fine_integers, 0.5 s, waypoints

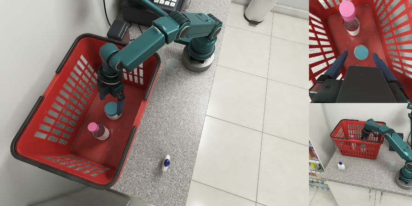R 374 -266 104, 29 -13 -95, -40 -92 0, 80. Camera 532 -50 684, -34 -10 -93, -31 95 1
37408,-26607,10437,29749,-6269,4782,8000

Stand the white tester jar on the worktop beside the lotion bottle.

37859,-27265,2523,29828,-6285,4496,8000
